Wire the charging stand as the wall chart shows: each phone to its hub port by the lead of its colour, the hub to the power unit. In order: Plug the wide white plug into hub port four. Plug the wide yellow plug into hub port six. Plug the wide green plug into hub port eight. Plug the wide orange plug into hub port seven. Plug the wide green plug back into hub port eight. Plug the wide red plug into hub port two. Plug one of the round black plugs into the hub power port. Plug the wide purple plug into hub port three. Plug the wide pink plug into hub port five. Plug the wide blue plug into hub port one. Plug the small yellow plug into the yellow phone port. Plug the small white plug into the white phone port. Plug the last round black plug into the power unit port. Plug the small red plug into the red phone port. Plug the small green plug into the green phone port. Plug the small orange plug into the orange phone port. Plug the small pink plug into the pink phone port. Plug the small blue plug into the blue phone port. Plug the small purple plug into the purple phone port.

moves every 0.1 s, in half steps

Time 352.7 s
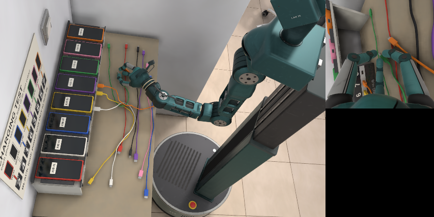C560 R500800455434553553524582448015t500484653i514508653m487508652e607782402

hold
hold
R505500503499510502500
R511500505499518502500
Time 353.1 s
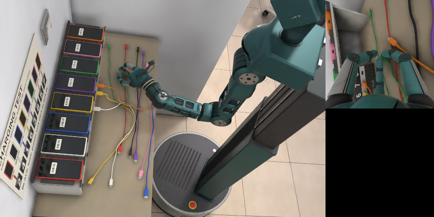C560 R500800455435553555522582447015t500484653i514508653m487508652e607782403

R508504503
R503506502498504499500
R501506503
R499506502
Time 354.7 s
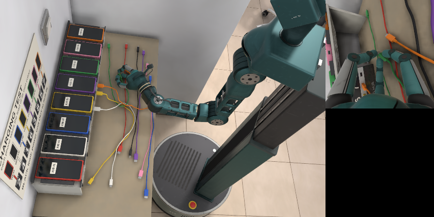C560 R499802453438553558519581445015t500484653i514508653m487508652e603782403

hold
hold
hold
R502494501
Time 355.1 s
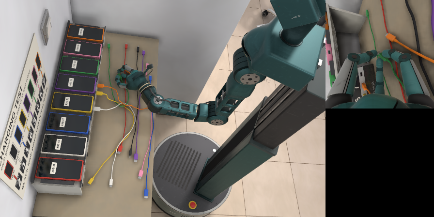C560 R498802453438553558519581445015t500484653i514508653m487508652e603782403

R503490502
R507490504
R507490507
R511494509
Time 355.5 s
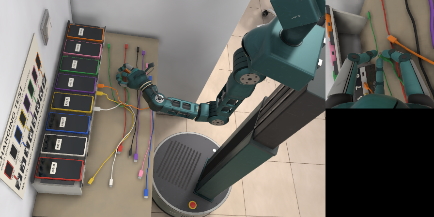C560 R500799454438553558519581445015t500484653i514508653m487508652e604782403

R513500509
R510504506
R502506504
R499508502
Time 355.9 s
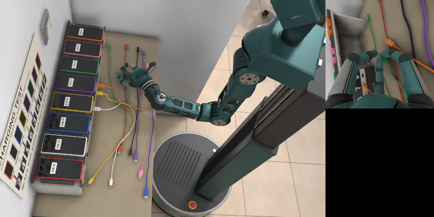C560 R501800455438553558519581445015t500484653i514508653m487508652e606782403

R500508500
hold
hold
hold
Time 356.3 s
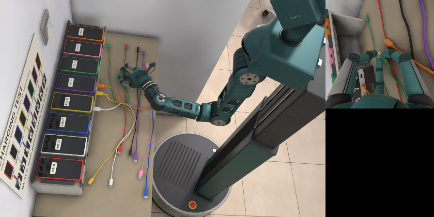C560 R501801456438553558519581445015t500484653i514508653m487508652e606782403

hold
hold
R500502500504500498500
R502504501506500494500
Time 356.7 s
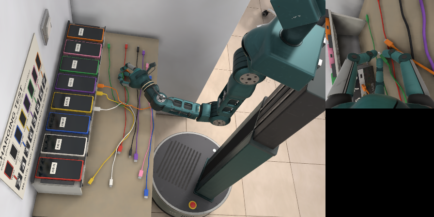C560 R501801456439553558520582446015t500484653i514508653m487508652e606782403

R503504502505500492500
R502504504505500492500
R501504503507500493500
R502504501506500494500
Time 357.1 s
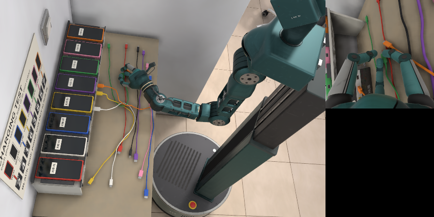C560 R502802456442554561524583450015t500484653i514508653m487508652e605782403

hold
R500502500501500498500
hold
R500500500m499501500
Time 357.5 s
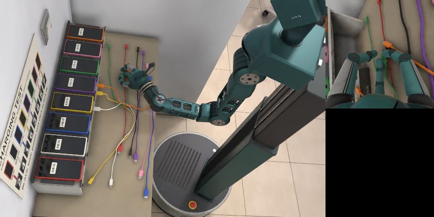C560 R502802456442554562526583451014t500484653i514508653m487507652e605782403

Ri499499499
hold
hold
hold
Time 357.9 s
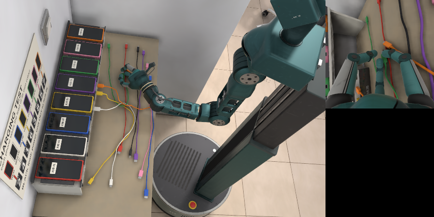C560 R502802456442554562526583451014t500484653i513508652m487508652e605782403

R502498501
R503496502
R502496504
hold
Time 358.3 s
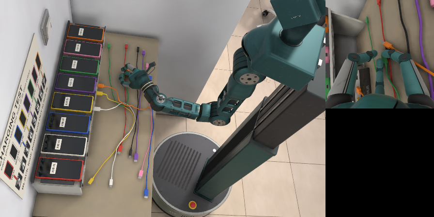C560 R503802457442554561526583451014t500484653i513508652m486508652e606782403

R500498500
hold
hold
hold
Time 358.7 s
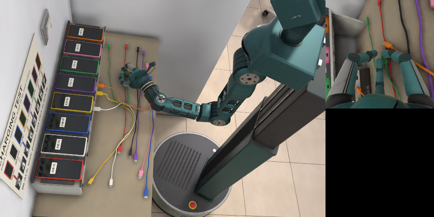C560 R503802457442554561526583451014t500484653i513508652m486508652e606782403

hold
hold
hold
R503500502
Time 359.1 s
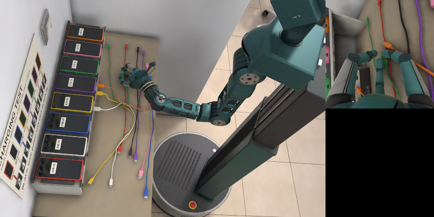C560 R503802457442554561526583451014t500484653i513508652m486508652e606782403

R509498504
R508500503
R504504500
R502506501
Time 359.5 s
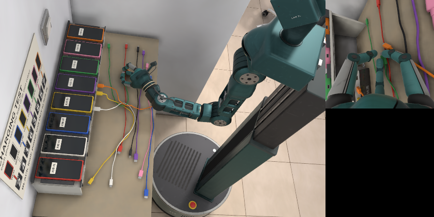C560 R504802457442554561526583451014t500484653i513508652m486508652e607782403

R500506500
R496504500i501500501
R493502500
R488502500
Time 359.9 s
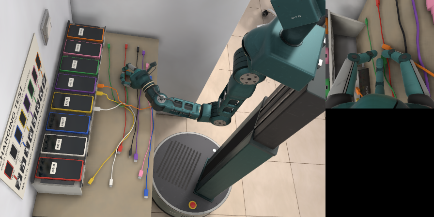C560 R503802457442554562526583451014t500484653i513508653m487507652e606782403

R487502499
R487502499
R488500500m499501502
R493498500
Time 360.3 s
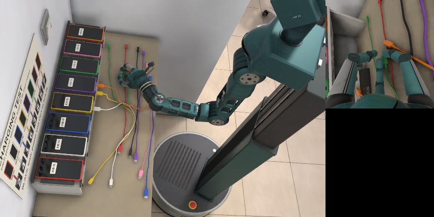C560 R501803457442554562526583451014t500484653i514508653m487507652e604782403

R497494501
R500484500
R500478500
R500486500m500500499
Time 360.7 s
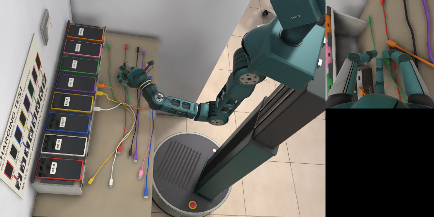C560 R501800457442554561526583451015t500484653i514508653m486508654e604782403

R500494500
hold
hold
hold
